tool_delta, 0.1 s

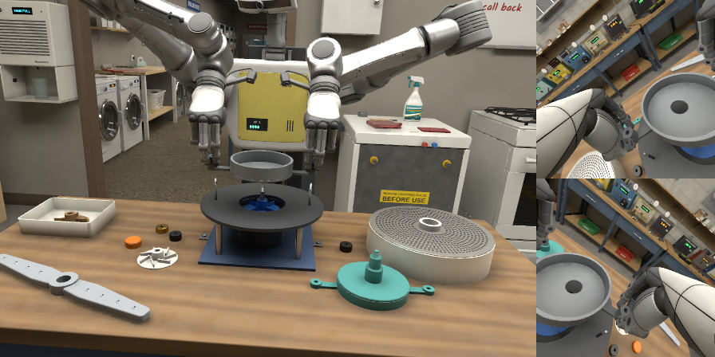R -109 222 814, 0 100 -1, -6 -1 -100, 12, tips 16 35 134, 26 63 135, 7 65 135, -11 47 60. L 102 223 800, 0 100 -1, 6 1 100, 12, tips 16 -33 134, 26 -63 136, 7 -59 134, -12 -46 60. Base. Camera 1245, 1 31 95, 100 -4 0

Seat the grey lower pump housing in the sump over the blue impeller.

R501476512501500500488t503526490i497486495m499487494r500500500 L500523510499500500488t501474490i497516493m499510495r500500501 B500500500
